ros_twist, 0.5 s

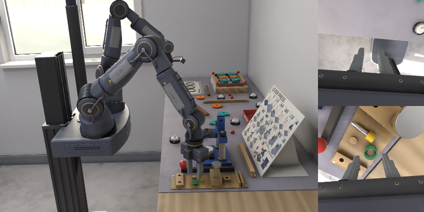R 472 -344 60, 0 0 -100, 64 -77 0, 46. L 367 275 227, 0 0 -100, 0 -100 0, 28. Base. Camera 406 -1514 772, -5 94 -34, 100 3 -5

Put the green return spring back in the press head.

right_twist: {linear: {x: 0.001, y: 0.004, z: -0.067}, angular: {x: 0.00, y: 0.00, z: 0.00}}
right_gripper: {position: 0.046}
left_twist: {linear: {x: 0.000, y: 0.000, z: 0.000}, angular: {x: 0.00, y: 0.00, z: 0.00}}
left_gripper: {position: 0.028}
cmd_vel: {linear: {x: 0.000, y: 0.000}, angular: {z: 0.000}}
